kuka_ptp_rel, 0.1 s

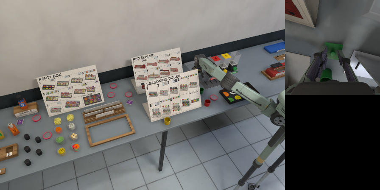R joints -42 109 122 59 -124 -75 -21, 857 196 811, 0 0 -100, 25 -97 0, 32. Torso joints 610. Base. Camera -274 1109 2107, 64 -25 -72, -36 -93 0

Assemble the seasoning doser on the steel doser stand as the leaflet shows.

PTP_REL {A1 -0.01, A2 -0.07, A3 0.04, A4 -0.01, A5 0.02, A6 0.05, A7 0.01}
